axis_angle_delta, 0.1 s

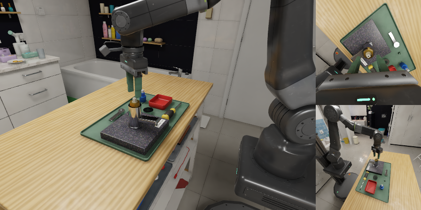R 558 104 178, 0 0 -100, 86 -50 0, 48. Base. Camera 240 570 419, 38 -80 -47, -89 -45 3

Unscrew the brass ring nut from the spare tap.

position: 0.0 0.0 -0.5
base: 0.0 0.0 0.0
